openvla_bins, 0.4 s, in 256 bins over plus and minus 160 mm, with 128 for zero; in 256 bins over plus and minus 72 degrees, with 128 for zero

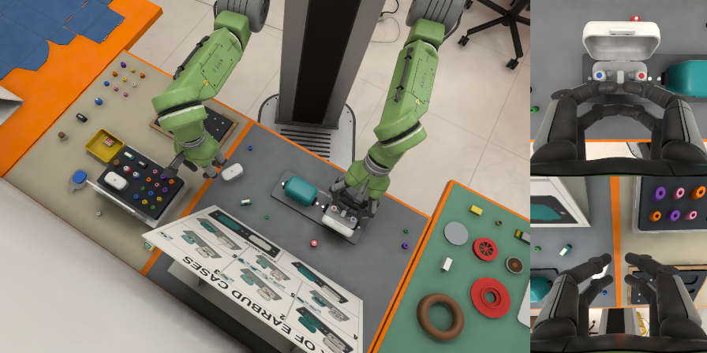R -145 -27 826, 0 35 94, -85 -49 18, 18, tips 18 -17 146, 18 17 146, -18 16 147, -18 -17 147. L 202 74 845, -21 63 75, -84 -51 19, 4, tips 19 12 131, 18 -9 131, -18 -6 130, -18 6 130. Base. Camera 853, 0 -35 -94

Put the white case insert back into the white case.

128 128 128 128 128 128 34 128 128 128 128 128 128 128 128 128 128 128 128 127 130 133 128 128 128 0 128 126 128 128 130 127 128 130 127 128 126 127 128 128 128
